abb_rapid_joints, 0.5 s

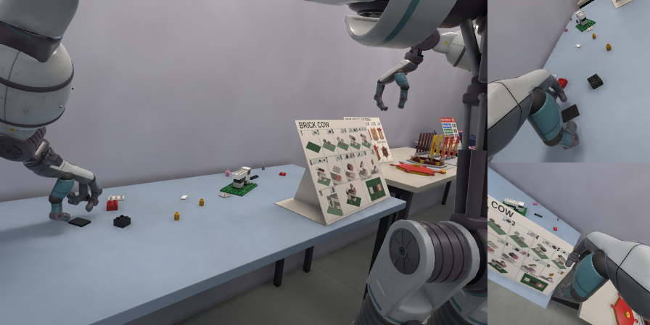R joints 84 56 -68 117 -104 79 -158, 593 -178 383, -17 -13 -98, 78 59 -22, 45, tips 21 26 153, 30 90 155, 5 91 154. L joints 105 107 -145 72 165 -41 -108, 208 842 32, 0 -2 -100, -93 37 -1, 33, tips 24 -21 138, 23 -95 140, 9 -54 93. Torso joints 556. Base. Camera -554 477 394, 97 -8 -24, -6 -99 9
T_ROB_R: MoveAbsJ [83.8,55.8,-68.4,117.4,-103.6,78.8,-157.8], vmax, fine, tool0;
T_ROB_R: g_MoveTo 44.5;
T_ROB_R: Set_thumb [21.0,25.6,153.3];
T_ROB_R: Set_index [30.1,90.3,154.5];
T_ROB_R: Set_middle [5.5,90.6,154.3];
T_ROB_L: MoveAbsJ [105.3,106.5,-144.9,71.8,165.4,-40.8,-107.8], vmax, fine, tool0;
T_ROB_L: g_MoveTo 33.1;
T_ROB_L: Set_thumb [23.5,-21.1,138.4];
T_ROB_L: Set_index [23.4,-95.1,140.1];
T_ROB_L: Set_middle [8.8,-54.0,92.7];
Set_torso [556.3];
Set_base [0.0,0.0,0.0];

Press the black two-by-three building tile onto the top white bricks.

T_ROB_R: MoveAbsJ [83.9,55.8,-68.5,117.3,-103.6,78.8,-157.8], vmax, fine, tool0;
T_ROB_R: g_MoveTo 44.6;
T_ROB_R: Set_thumb [21.3,26.0,153.3];
T_ROB_R: Set_index [30.0,90.1,155.0];
T_ROB_R: Set_middle [5.5,90.5,154.2];
T_ROB_L: MoveAbsJ [106.5,106.5,-146.2,71.7,165.0,-39.7,-107.8], vmax, fine, tool0;
T_ROB_L: Set_thumb [23.5,-21.2,138.4];
T_ROB_L: Set_index [23.5,-95.6,140.3];
T_ROB_L: Set_middle [8.9,-54.0,91.9];
Set_base [0.1,0.0,0.0];
